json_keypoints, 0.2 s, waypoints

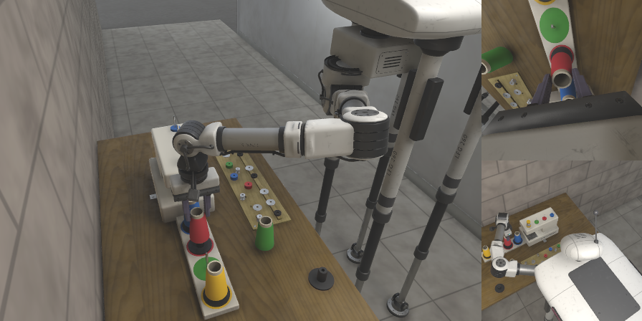R 726 143 141, 1 0 -100, 100 -1 1, 40. Base. Camera 846 795 775, -28 -76 -58, -94 34 0
{"arm": {"points": [725.6, 142.6, 260.5, 696.5, 143.1, 140.3, 756.2, 142.5, 140.7]}, "base": [0.0, 0.0, 0.000]}

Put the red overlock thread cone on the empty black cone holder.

{"arm": {"points": [725.8, 142.2, 255.5, 697.2, 143.1, 135.4, 755.5, 142.5, 135.6]}, "base": [0.5, -0.5, 0.000]}
